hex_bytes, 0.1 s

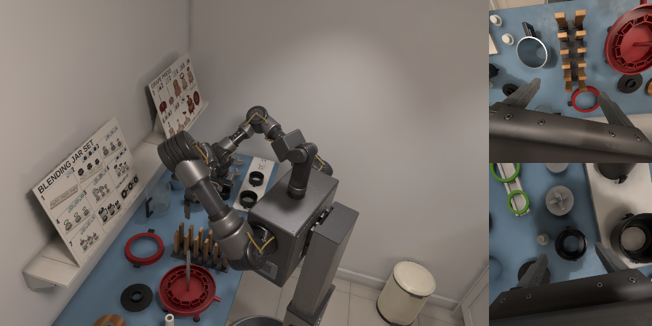R 26 1285 1494, 9 94 33, 97 0 -26, 90. L -76 1093 1129, 0 100 0, -56 0 -83, 110. Base. Camera 1364, 6 60 80, 99 -10 0

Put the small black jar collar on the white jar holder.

7F98038438008008002E5800800800800800800000800800800
